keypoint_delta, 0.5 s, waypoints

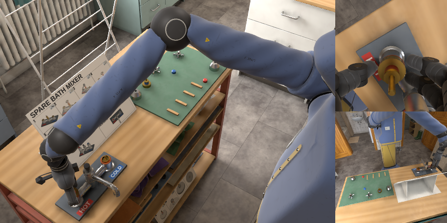R -348 1114 619, 1 100 0, -40 0 92, 45, tips 0 -34 177, 15 33 178, -15 33 178. Base. Camera 1192, -1 74 67, 100 1 0

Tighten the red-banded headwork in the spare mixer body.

R500500499509499510494499491t500501500i500500500m500499500 B500500500
